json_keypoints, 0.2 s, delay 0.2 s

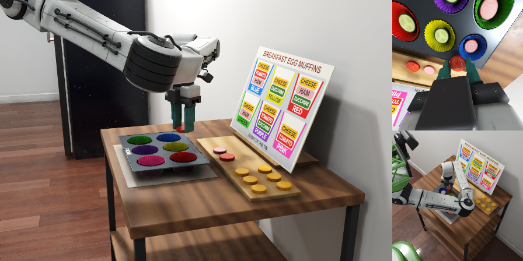R 679 143 75, 0 0 -100, -72 70 0, 38. Base. Camera 699 -1043 442, 1 95 -31, 100 -1 0
{"arm": {"points": [678.5, 142.7, 195.3, 699.6, 122.6, 75.3, 657.9, 162.9, 75.3]}, "base": [0.0, 0.0, 0.000]}

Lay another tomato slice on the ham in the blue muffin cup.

{"arm": {"points": [637.1, 158.9, 174.3, 657.6, 138.9, 54.2, 616.1, 179.0, 54.3]}, "base": [0.1, 0.1, 0.000]}
